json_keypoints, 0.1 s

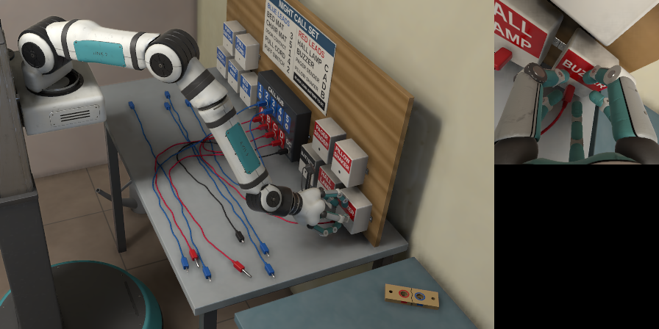R 686 -448 82, 89 -1 -45, -16 -95 -28, 44, tips 0 -31 146, 27 -9 146, 17 23 146, -17 25 146, -28 -11 146. Base. Camera -98 -1507 1201, 35 72 -60, 92 -40 5
{"arm": {"points": [579.5, -445.9, 136.1, 691.5, -417.5, 90.6, 681.4, -477.8, 72.7], "thumb": [0.0, -30.6, 146.3], "index": [26.7, -8.5, 145.5], "middle": [16.5, 23.5, 146.0], "ring": [-17.2, 24.8, 146.2], "little": [-28.0, -11.3, 146.1]}, "base": [0.0, 0.0, 0.000]}

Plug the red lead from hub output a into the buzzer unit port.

{"arm": {"points": [573.2, -446.6, 160.1, 679.2, -415.2, 102.0, 665.8, -481.0, 83.6], "thumb": [0.0, -32.6, 146.5], "index": [32.7, -10.5, 146.5], "middle": [19.3, 26.5, 146.8], "ring": [-19.3, 26.7, 146.3], "little": [-31.2, -10.6, 146.6]}, "base": [0.2, -0.1, 0.000]}
